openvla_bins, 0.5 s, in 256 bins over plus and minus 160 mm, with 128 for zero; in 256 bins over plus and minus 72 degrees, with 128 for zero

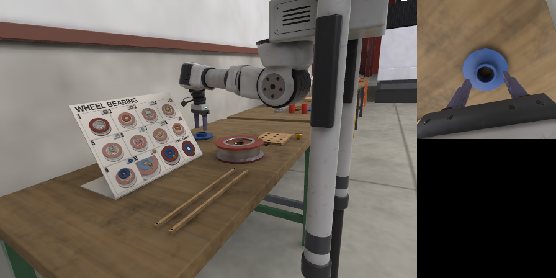R -38 -64 1287, 6 96 27, -53 -20 82, 70. Base. Camera 324, -7 -96 -25

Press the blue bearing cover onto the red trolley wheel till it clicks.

129 142 130 128 128 128 163 128 128 128
